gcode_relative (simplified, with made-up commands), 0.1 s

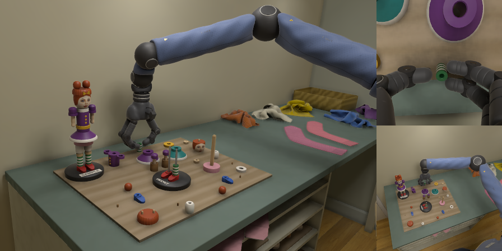R 968 -97 28, 1 0 -100, 43 90 0, 20, tips 0 -22 158, 15 20 160, -15 20 160. Camera 290 885 488, 42 -86 -30, -89 -46 6

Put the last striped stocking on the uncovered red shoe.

G91 G1 X0.0 Y-0.1 Z-2.3 A0.0 B0.0 C0.0 S19.8
